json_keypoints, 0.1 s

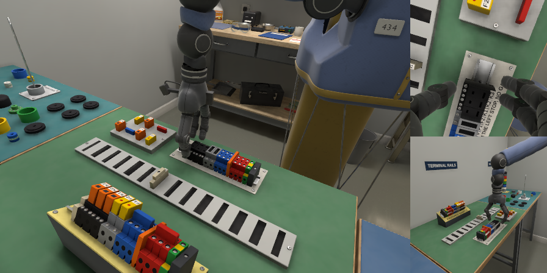R 484 -556 52, 1 0 -100, -100 9 -1, 69, tips 0 -46 177, 15 45 178, -15 45 178. Camera 983 -429 418, -81 -15 -56, -22 98 5
{"arm": {"points": [483.3, -555.7, 171.5, 528.3, -560.1, 51.9, 440.1, -552.0, 51.2], "thumb": [0.0, -46.4, 176.9], "index": [15.2, 44.6, 178.4], "middle": [-15.2, 44.7, 178.2]}}

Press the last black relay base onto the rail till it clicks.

{"arm": {"points": [495.7, -559.4, 186.7, 540.5, -563.8, 67.0, 452.4, -555.0, 66.4], "thumb": [0.0, -46.2, 176.9], "index": [15.2, 44.1, 178.4], "middle": [-15.2, 44.8, 178.5]}}
